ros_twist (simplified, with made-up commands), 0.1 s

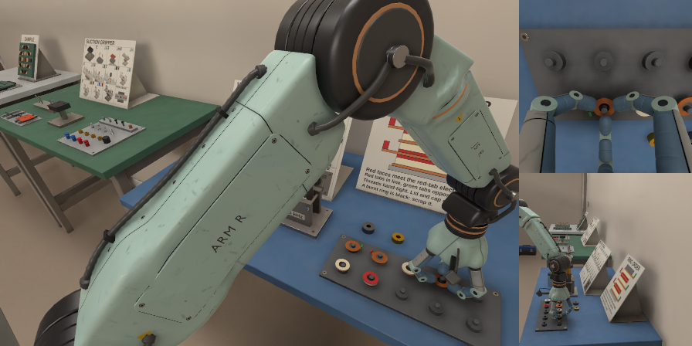R 434 -287 19, -1 0 -100, 50 87 -1, 24, tips 0 -22 132, 17 9 132, -16 9 132. Base. Camera -42 -220 559, 66 50 -57, 55 -83 -8

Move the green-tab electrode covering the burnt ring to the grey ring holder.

twist: {linear: {x: 0.000, y: 0.000, z: 0.000}, angular: {x: 0.00, y: 0.00, z: 0.00}}
gripper: {position: 0.020}
thumb: {thumb_x: 0.000, thumb_y: 0.000, thumb_z: 0.000}
index: {index_x: 0.000, index_y: 0.000, index_z: 0.000}
middle: {middle_x: 0.000, middle_y: 0.000, middle_z: 0.000}
cmd_vel: {linear: {x: 0.000, y: 0.000}, angular: {z: 0.00}}
